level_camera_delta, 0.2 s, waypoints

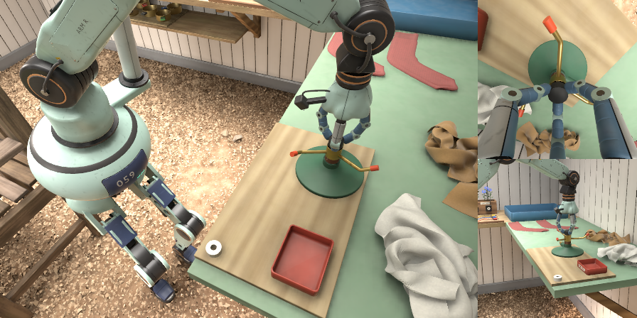R 184 478 474, 0 100 0, 40 0 92, 24, tips 0 -20 144, 20 9 145, -16 10 144. Base. Camera 1417, -5 74 67, 100 6 0

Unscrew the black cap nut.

R499498501500440500485t500526484i466478473m532485476 B500500500
